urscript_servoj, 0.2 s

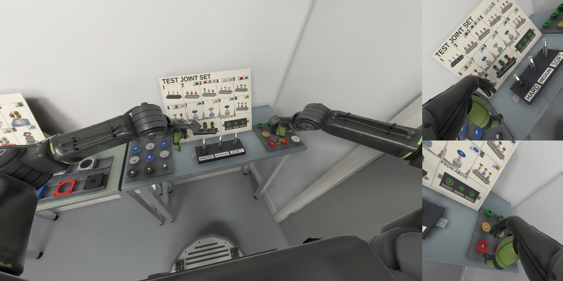R joints 82 78 -92 114 53 -59 57, 478 -377 872, 0 -1 -100, 98 -18 0, 44, tips 15 17 124, 23 76 125, 6 76 125, -10 40 66, -22 39 60. L joints 78 31 -77 116 49 -85 66, 471 38 925, 1 -1 -100, -97 26 -1, 50, tips 15 -14 124, 24 -79 126, 6 -79 126, -10 -41 65, -22 -39 59. Torso joints 366. Base. Head -10 48. Camera 100 -15 1333, 66 -12 -75, -17 -98 0
servoj([1.4309, 1.3553, -1.5998, 1.9826, 0.9313, -1.0329, 1.0010]) # right
rq_move(138) # right
set_thumb([0.015, 0.017, 0.124]) # right
set_index([0.023, 0.076, 0.125]) # right
set_middle([0.006, 0.076, 0.125]) # right
set_ring([-0.010, 0.040, 0.066]) # right
set_little([-0.022, 0.039, 0.060]) # right
servoj([1.3532, 0.5429, -1.3385, 2.0261, 0.8521, -1.4889, 1.1576]) # left
rq_move(122) # left
set_thumb([0.015, -0.014, 0.124]) # left
set_index([0.024, -0.079, 0.126]) # left
set_middle([0.006, -0.079, 0.126]) # left
set_ring([-0.010, -0.041, 0.065]) # left
set_little([-0.022, -0.039, 0.059]) # left
set_torso([0.366])
set_base([0.000, 0.000, 0.0000])
set_head([-0.1743, 0.8391])

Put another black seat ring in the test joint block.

servoj([1.4306, 1.3562, -1.6001, 1.9814, 0.9315, -1.0317, 1.0000]) # right
set_index([0.023, 0.077, 0.125]) # right
set_little([-0.021, 0.039, 0.060]) # right
servoj([1.3003, 0.6712, -1.3329, 2.1286, 0.8034, -1.5255, 1.2426]) # left
rq_move(121) # left
set_thumb([0.015, -0.013, 0.124]) # left
set_ring([-0.010, -0.040, 0.066]) # left
set_little([-0.021, -0.039, 0.059]) # left
set_base([0.000, 0.000, -0.0002])
